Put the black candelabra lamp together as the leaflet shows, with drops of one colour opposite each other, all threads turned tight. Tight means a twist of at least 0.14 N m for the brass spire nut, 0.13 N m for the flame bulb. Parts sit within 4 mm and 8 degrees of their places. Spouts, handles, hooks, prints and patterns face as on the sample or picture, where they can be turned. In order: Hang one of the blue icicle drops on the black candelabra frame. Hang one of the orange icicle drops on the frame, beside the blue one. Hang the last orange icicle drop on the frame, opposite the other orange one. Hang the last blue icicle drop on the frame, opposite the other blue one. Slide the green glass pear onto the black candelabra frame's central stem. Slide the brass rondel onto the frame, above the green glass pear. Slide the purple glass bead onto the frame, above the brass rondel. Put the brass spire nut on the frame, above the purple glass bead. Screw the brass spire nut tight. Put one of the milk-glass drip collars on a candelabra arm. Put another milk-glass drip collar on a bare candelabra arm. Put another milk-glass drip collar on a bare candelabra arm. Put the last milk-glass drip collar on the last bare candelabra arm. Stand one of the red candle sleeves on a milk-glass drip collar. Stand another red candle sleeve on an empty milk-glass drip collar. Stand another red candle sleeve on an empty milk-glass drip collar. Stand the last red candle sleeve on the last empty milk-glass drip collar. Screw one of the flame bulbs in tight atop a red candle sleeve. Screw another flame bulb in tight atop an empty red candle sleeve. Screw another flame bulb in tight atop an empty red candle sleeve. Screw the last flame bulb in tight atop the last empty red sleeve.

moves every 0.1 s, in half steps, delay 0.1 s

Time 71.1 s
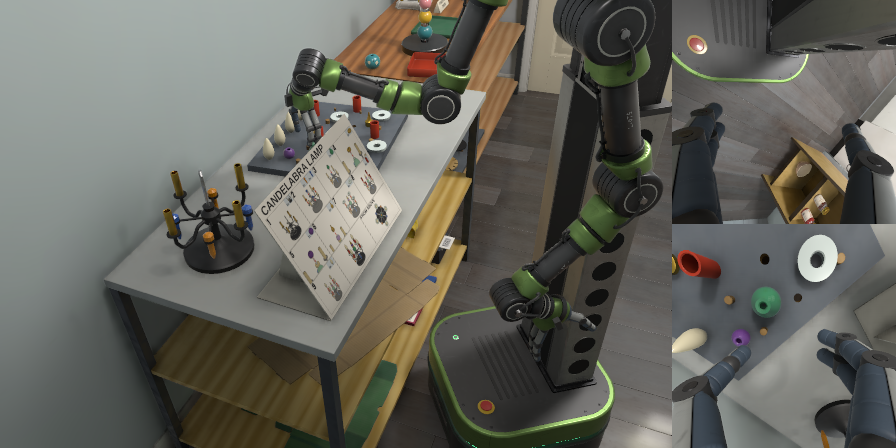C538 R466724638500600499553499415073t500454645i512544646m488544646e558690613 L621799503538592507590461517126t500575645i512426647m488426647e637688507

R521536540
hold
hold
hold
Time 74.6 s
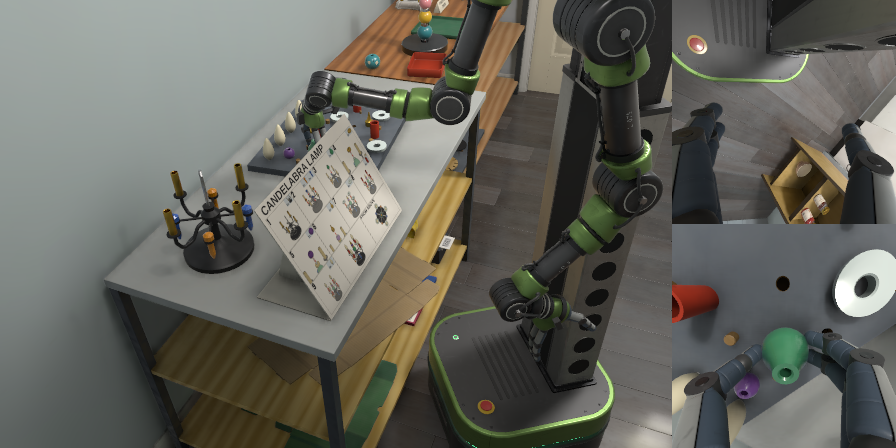C538 R470741647499600500552501415043t500469645i512530646m488530646e564691614 L621799503539592507590461517126t500575645i512426647m488426647e637688507

R472380454500492500500
R457388432500482500500
R446406410499474498500
R435424396499470498500
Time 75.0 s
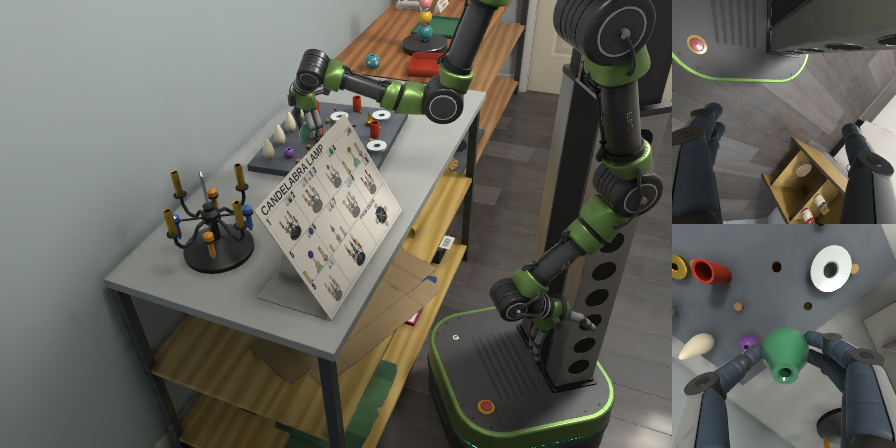C538 R465723639499600501557501418043t500469645i512530646m488530646e559690613 L621799503539592507590461517126t500575645i512426647m488426647e637688507

R430436390499468498500
R429444386500470500500
R429446386500470500500
R429446386500470500500
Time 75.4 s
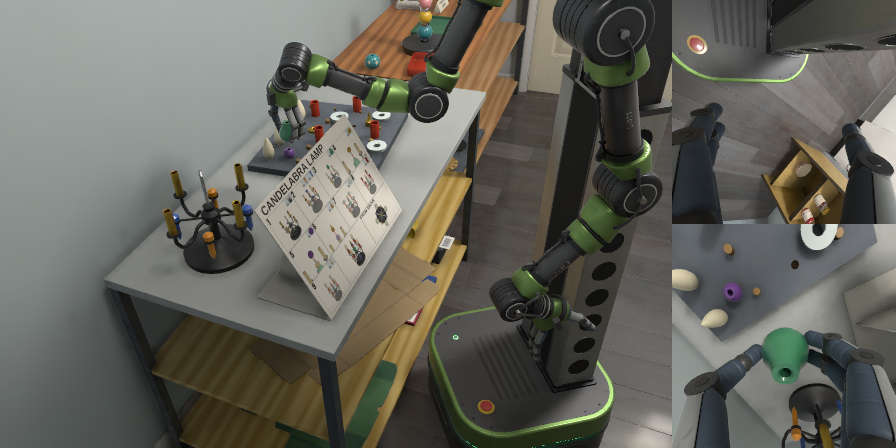C538 R453713621500600500571500429043t500469645i512530646m488530646e548686609 L621799503539592507590461517126t500575645i512426647m488426647e637688507

R429446386498470501500
R429446386498470501500
R429446386498470501500
R429446386500470500500
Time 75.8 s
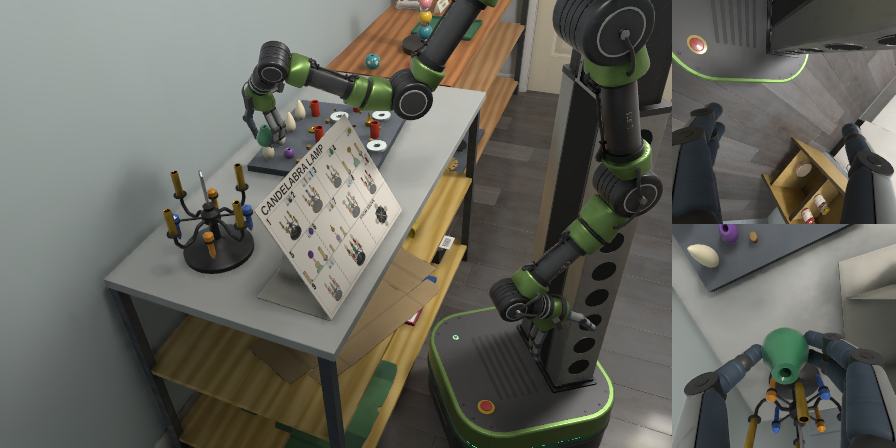C538 R441704602500600500582500443043t500469645i512530646m488530646e536680603 L621799503539592507590461517126t500575645i512426647m488426647e637688507

R427446387500470500500
R429446386500470500500
R428446384498472501500
R429446386498472501500
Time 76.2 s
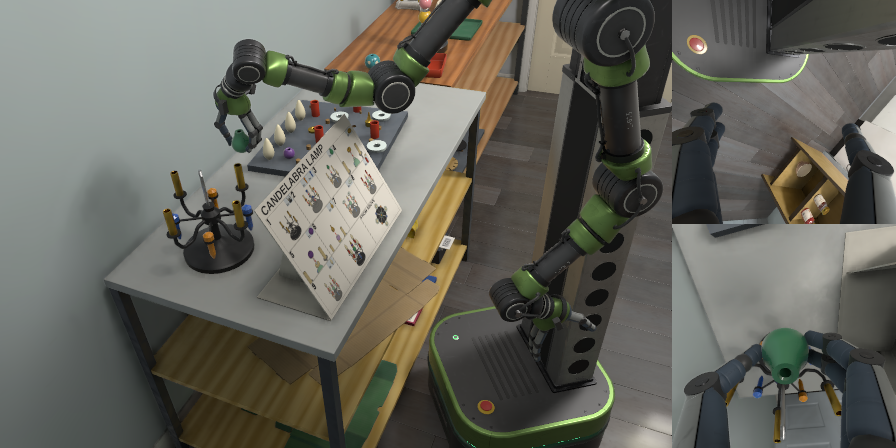C538 R430697585501600501590500456043t500469645i512530646m488530646e524670595 L621799503539592507590461517126t500575645i512426647m488426647e637688507

R429446386498472501500
R427446387498470501500
R435456396498472501500
R445474413498476501500
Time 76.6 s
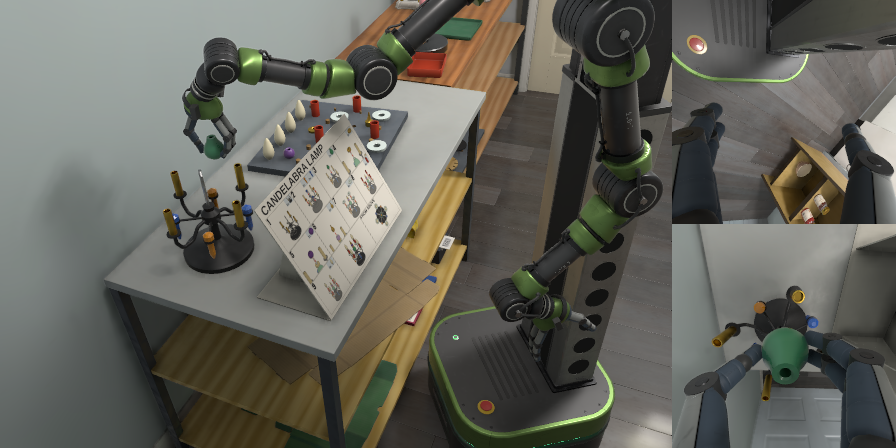C538 R416687564501600501596499473043t500469645i512530646m488530646e513656586 L621799503539592507590461517126t500575645i512426647m488426647e637688507

R463490440498484501500
hold
R494498489
hold
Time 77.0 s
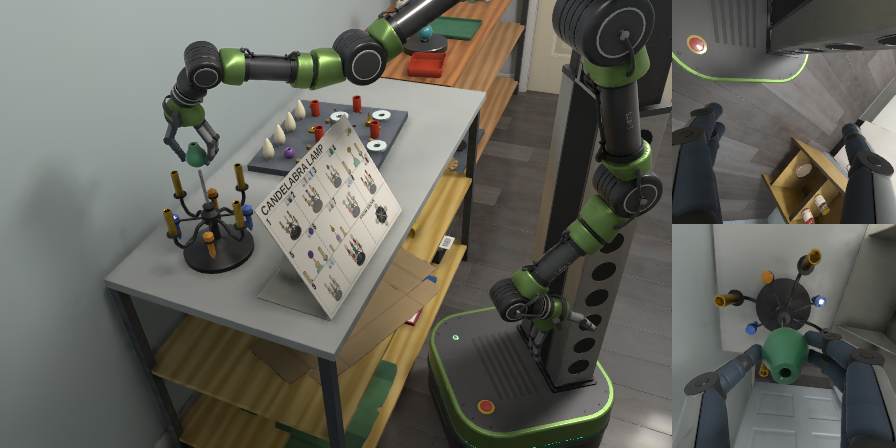C538 R409686554501600500598499482043t500469645i512530646m488530646e507643580 L621799503539592508590461517126t500575645i512426647m488426647e637688507

hold
hold
hold
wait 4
R504506502
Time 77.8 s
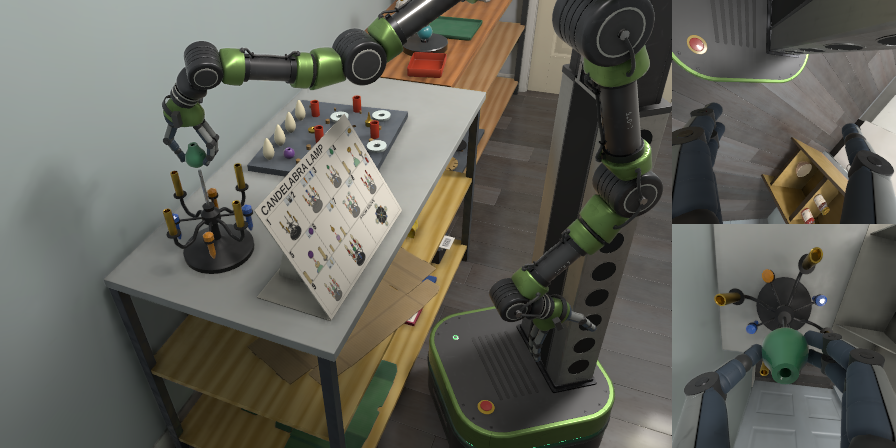C538 R409686554500600500598500482043t500469645i512530646m488530646e507643580 L621799503538592508590461517126t500575645i512426647m488426647e637688507

R505514504
R505518504
R504518502
R503520500
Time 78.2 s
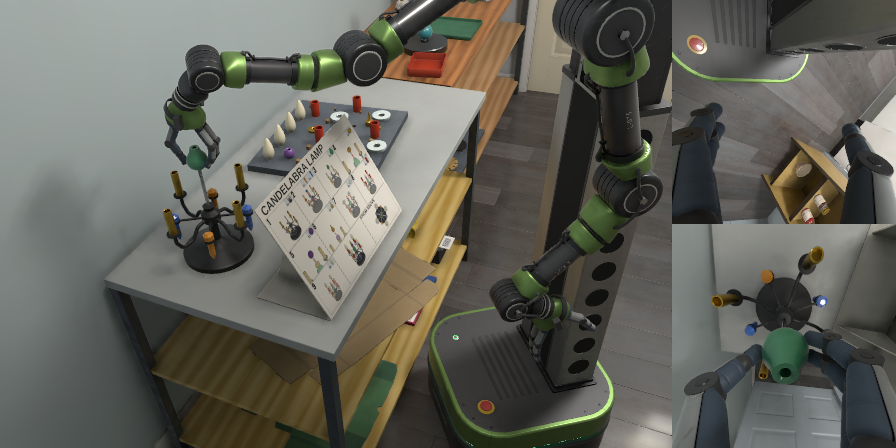C538 R410688554501600500598499482043t500469645i512530646m488530646e507644580 L621799503538592508590461517126t500575645i512426647m488426647e637688507

R503524500
R503536500
R504548502
R504558502
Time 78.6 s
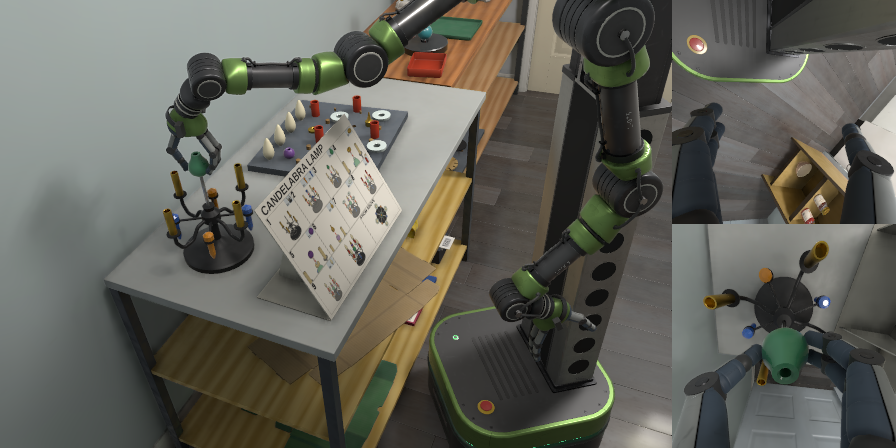C538 R410693554501600500598499482043t500469645i512530646m488530646e508645580 L621799503538592508590461517126t500575645i512426647m488426647e637688507

R504562502
R503562500498500501500
R503562500
R504560502
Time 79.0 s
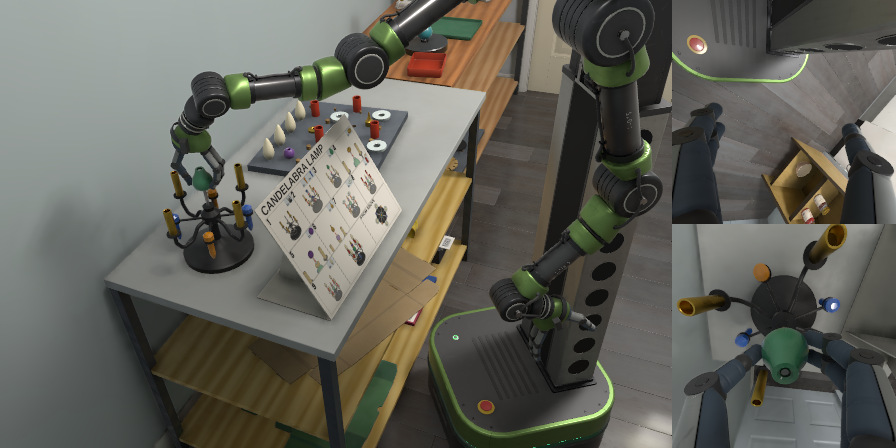C538 R410704554500600500598500482043t500469645i512530646m488529646e508646581 L621799503538592508590461517126t500575645i512426647m488426647e637688507

R504558502
R502546503
R503534500
R503518500
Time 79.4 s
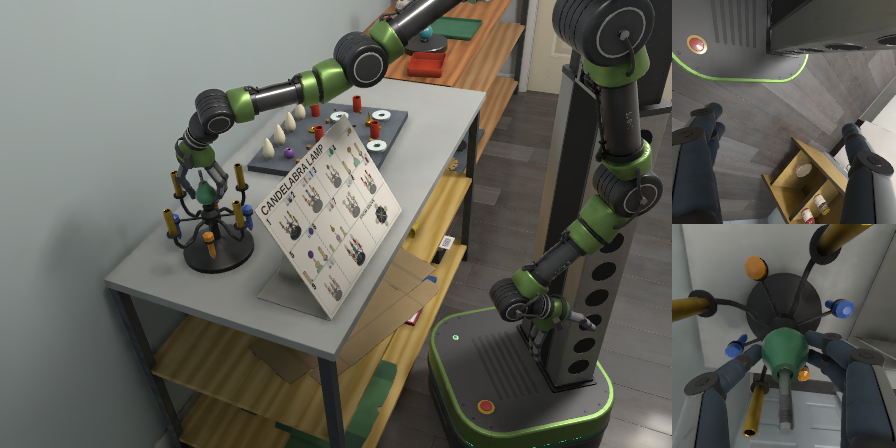C538 R410712554500600499598500482043t500469645i512530646m488529646e508645581 L621799503538592508590461517126t500575645i512426647m488426647e637688507

hold
hold
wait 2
Rt500507499i500495500m500495500
Rt500495503i500505502m500505502
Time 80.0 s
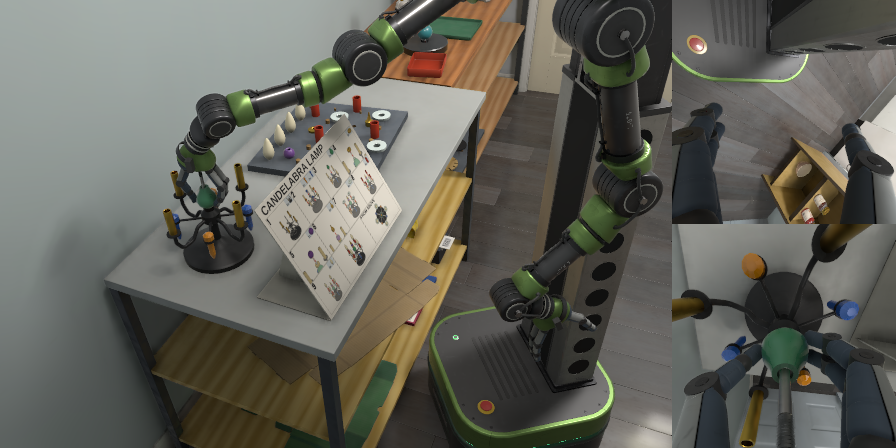C538 R410715554500600499598500482043t500469645i512530646m488529646e507644580 L621799503538592508590461517126t500575645i512426647m488426647e637688507

Rt500476505i500523504m500523504
R504498502t500464502i500539501m500536502
Rt500465498i500534499m500534499
Ri500520497
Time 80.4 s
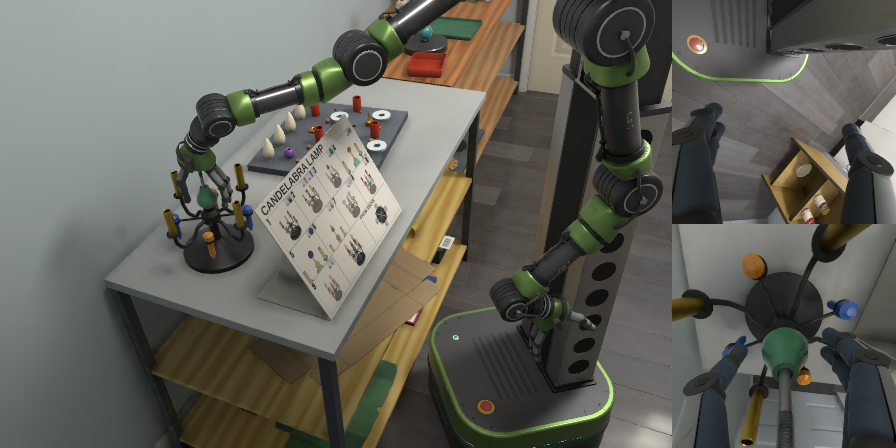C538 R410715554500600499598500482098t500442650i512558650m488556651e507644580 L621799503538592508590461517126t500575645i512426647m488426647e637688507

Rt500488497i500511497m500512497
Rt500494498i500506498m500507498
hold
R504480502t500507499i500492499m500493499
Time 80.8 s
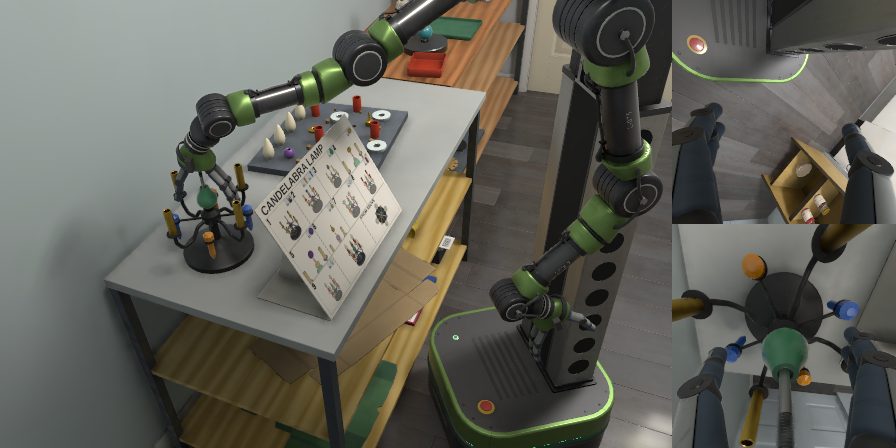C538 R410715554500600499598500482126t500425646i512573647m488573647e507644580 L621799503538592508590461517126t500575645i512426647m488426647e637688507

R501450502t500512500i500489500m500489500
R502414503i500489499m500490499
R502384503t500511499i500489499m500490499
R504384522500506500500t500511500i500489500m500490500
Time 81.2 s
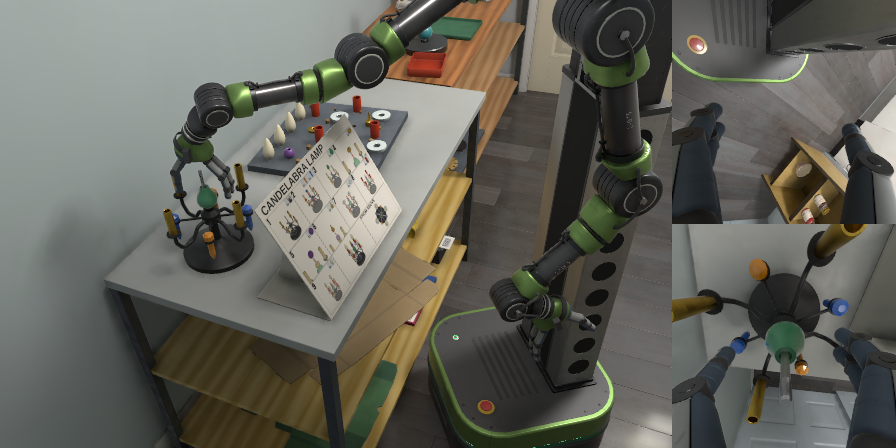C538 R410706554500600499598500482108t500437646i512561647m488562647e508646581 L621799503538592508590461517126t500575645i512426647m488426647e637688507

R504408550500516500500t500511500i500488500m500488500
R505450585502528499500t500512500i500487499m500488500
R506492612502538499500t500511498i500488496m500489498
R506518629500544500500t500511493i500487490m500488492
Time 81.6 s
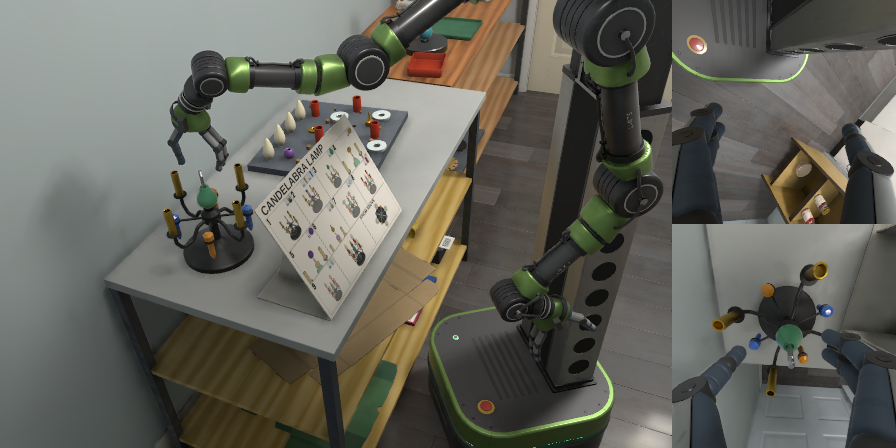C538 R410693560500600500597500475084t500449646i512549646m488550647e508648584 L621799503538592508590461517126t500575645i512426647m488426647e637688507

R510532637500546500500t500512487i500487486m500488487
R514536636500548500500t500512486i500490488m500488486
R519536635502548499500t500503499i500501500m500499500
R523536634502548499500t500504499i500499499m500498500
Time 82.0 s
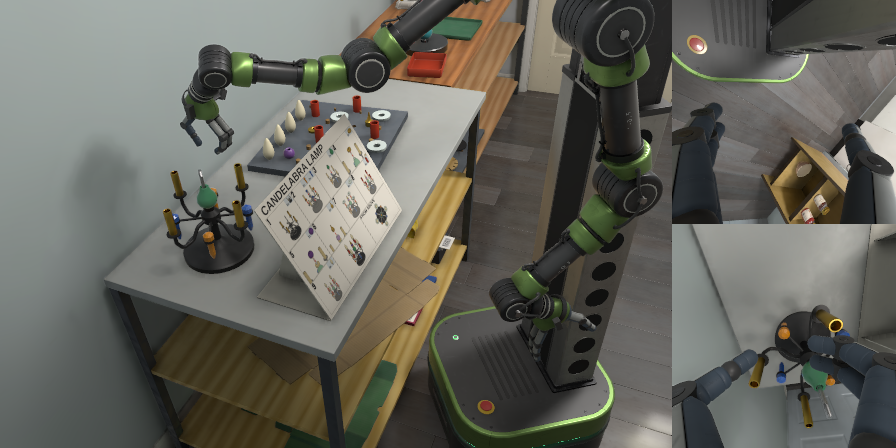C538 R411697582500600499587500451051t500464634i512532633m488534635e510654592 L621799503538592507590461517126t500575645i512426647m488426647e637688507

R527536633502548499500t500500499i500501500m500501500
R532536632500548500500t500503496i500497497m500497496
R535536630500548500500t500504497i500497498m500496497
R538534627500548500500t500506498i500496498m500496498
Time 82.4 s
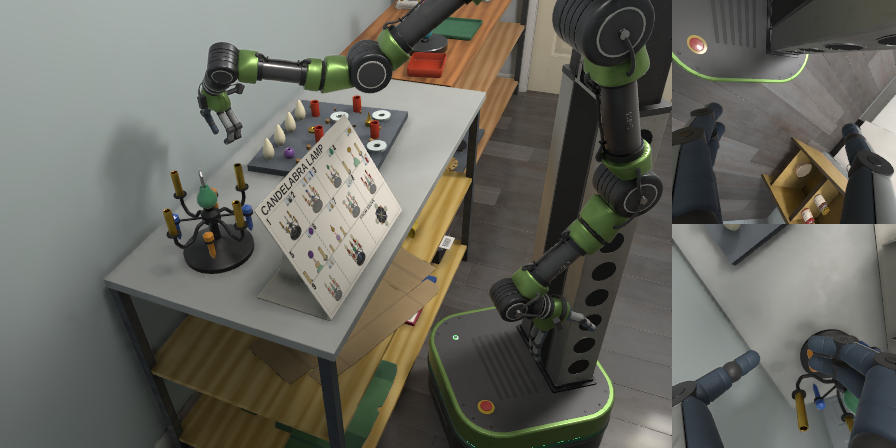C538 R415703604500600500570500429048t500467633i512532633m488532634e512659601 L621799503538592507590461517126t500575645i512426647m488426647e637688507

R543534624503548500500t500500498i500499499m500499498
R548534620502548499500t500501498i500499499m500499498
R552534619502548499500t500498499i500501500m500501499
R554532618500550500500
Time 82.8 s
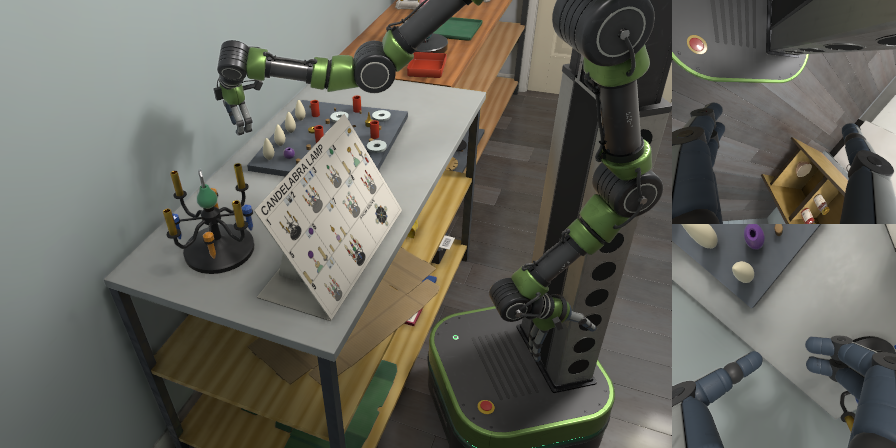C538 R422710628500600500545500411042t500470630i512529631m488529631e516663609 L621799503538592507590461517126t500575645i512426647m488426647e637688507

R557534615502548499500
R560532610502548499500
R565534607502548499500
R568532604501548502500
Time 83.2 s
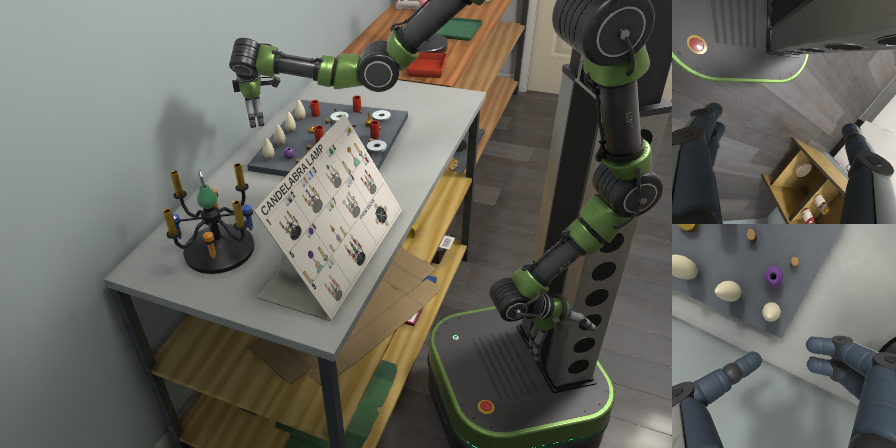C538 R431716647500600500518500402044t500469630i512529631m488530631e519667617 L621799503538592507590461517126t500575645i512426647m488426647e637688507

R570532600500548500500
R573532598500548500500
R575530594502548499500
R578530591502548499500
